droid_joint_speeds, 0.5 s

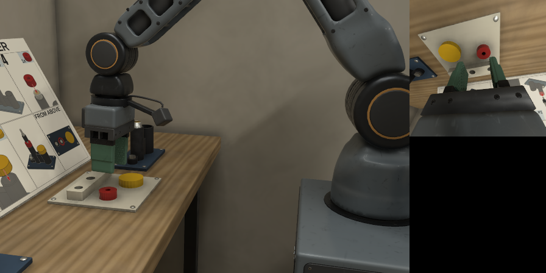R joints -3 27 106 3 46 1, 513 33 68, 4 3 -100, -2 100 3, 46. Torso joints 487. Camera 186 741 318, 21 -94 -25, -97 -22 3

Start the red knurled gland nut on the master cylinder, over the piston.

[-0.09, 0.10, -0.03, -0.08, -0.01, -0.36, 0.51, 0.000]
